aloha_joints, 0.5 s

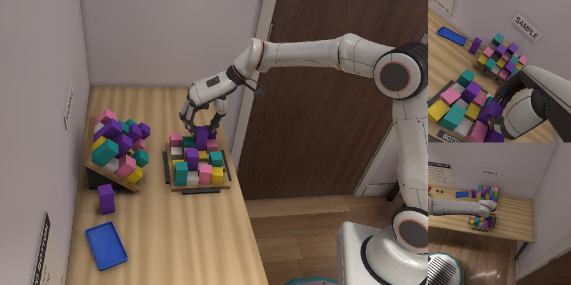R joints 37 27 90 29 57 -100, 651 -281 133, 3 0 -100, 93 37 3, 30, tips 23 40 177, 34 91 178, 10 90 178, -14 61 79, -31 60 72. Torso joints 457. Base. Camera 511 641 892, 8 -75 -66, -97 -20 12
[0.643, 0.479, 1.565, 0.509, 0.997, -1.744, 0.22, 0.023, 0.040, 0.177, 0.034, 0.091, 0.178, 0.010, 0.090, 0.178, -0.014, 0.061, 0.079, -0.031, 0.060, 0.072, 0.457, 0.000, 0.000, 0.000]

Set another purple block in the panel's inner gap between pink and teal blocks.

[0.644, 0.506, 1.594, 0.561, 0.950, -1.785, 0.21, 0.023, 0.039, 0.177, 0.034, 0.092, 0.178, 0.010, 0.091, 0.178, -0.015, 0.061, 0.079, -0.031, 0.059, 0.073, 0.457, 0.000, 0.000, 0.000]
